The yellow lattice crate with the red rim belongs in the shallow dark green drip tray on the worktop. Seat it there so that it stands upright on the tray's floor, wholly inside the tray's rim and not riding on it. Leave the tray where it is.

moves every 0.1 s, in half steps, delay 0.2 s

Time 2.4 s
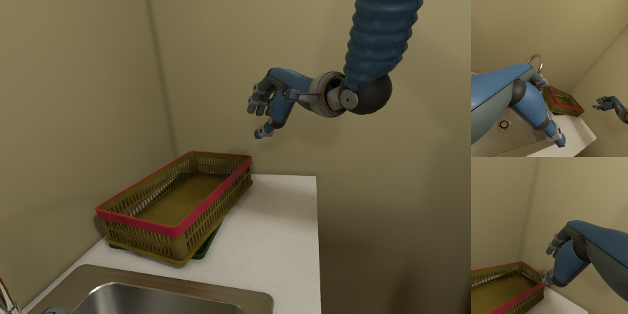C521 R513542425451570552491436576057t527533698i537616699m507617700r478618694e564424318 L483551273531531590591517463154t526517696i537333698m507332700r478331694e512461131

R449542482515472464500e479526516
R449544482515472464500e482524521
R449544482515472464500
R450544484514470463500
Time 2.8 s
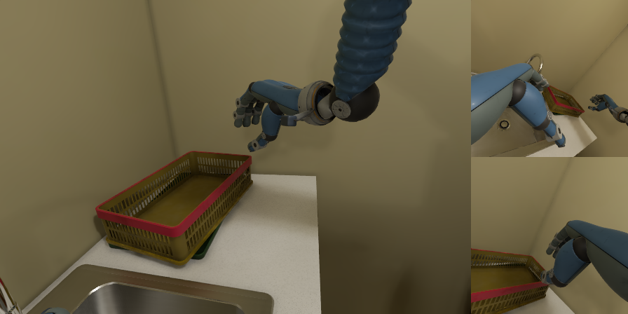C521 R505550423457575551466435568057t527533698i537616699m507617700r478618694e559429318 L483551273531531590591517463154t526517696i537333698m507332700r478331694e512461131

R450544484514470463500
R449544482514470463500e474534498
R449544482515470464500e481526511
R447544483515470464500e483524514
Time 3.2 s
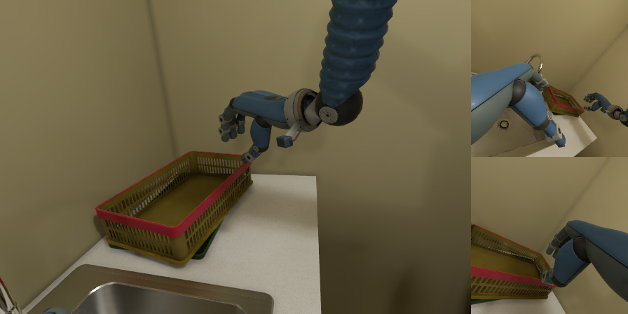C521 R497558420465579550444439556057t527533698i537616699m507617700r478618694e557432319 L483551273531531590591517463154t526517696i537333698m507332700r478331694e513461130

R449544482515472464500e481530511
R450542484516472466500e477534499
R452540483514472467500e475536491
R459536484511476471500e475536491
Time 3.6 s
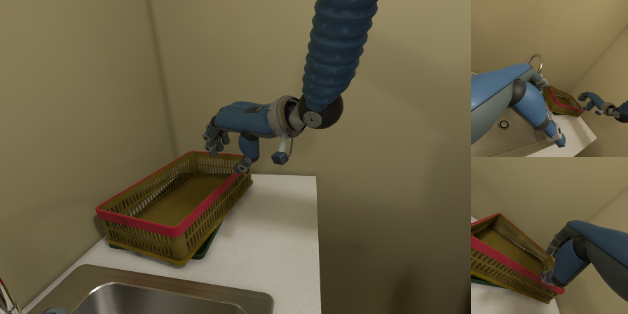C521 R489565418473581552425448541057t527533698i537616699m507617700r478618694e555436320 L483551273531531590591517463154t526517696i537333698m507332700r478331694e513461130

R465528487510480476500e478532494
R477516492507488484500
hold
hold
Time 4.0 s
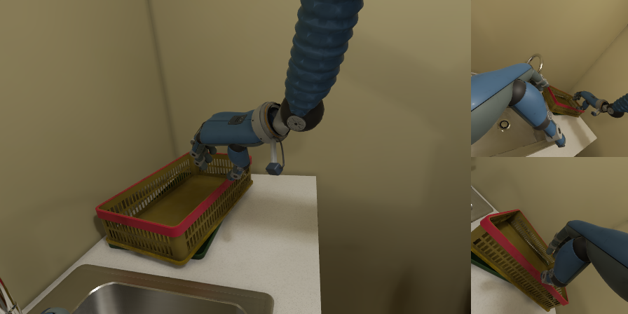C521 R483571416479581554413460527057t527533698i537616699m507617700r478618694e552439318 L483551273531531590591517463154t526517696i537333698m507332700r478331694e513461130

hold
hold
hold
hold
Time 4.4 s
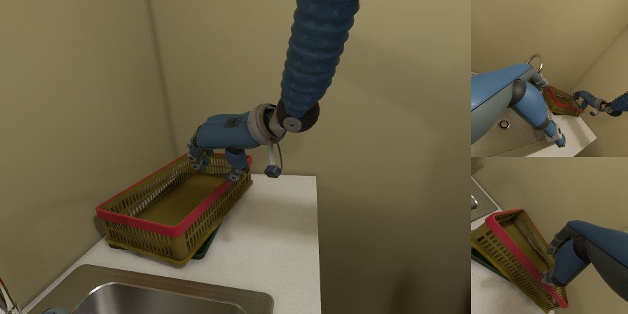C521 R482572416480581555411461525057t527533698i537616699m507617700r478618694e551441317 L483551273531531590591517463154t526517696i537333698m507332700r478331694e513461130

hold
hold
R504494500
hold
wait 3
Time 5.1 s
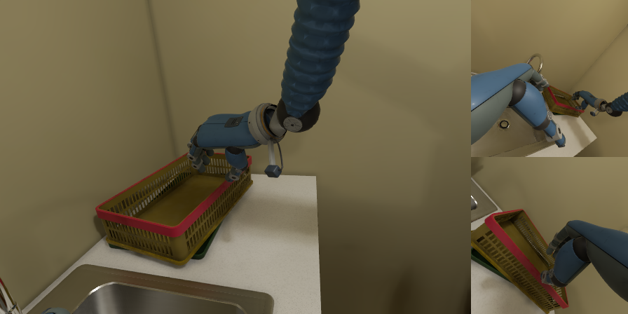C521 R482572416480581555411461525057t527533698i537616699m507617700r478618694e551440317 L483551273531531590591517463154t526517696i537333698m507332700r478331694e513461130

R505518504t500504500i500496500m500494499r500495500
R508540510500498500500
R510566515r500495500
R511578519t500503500i500496500m500495500r500495500
R511580519r500495500
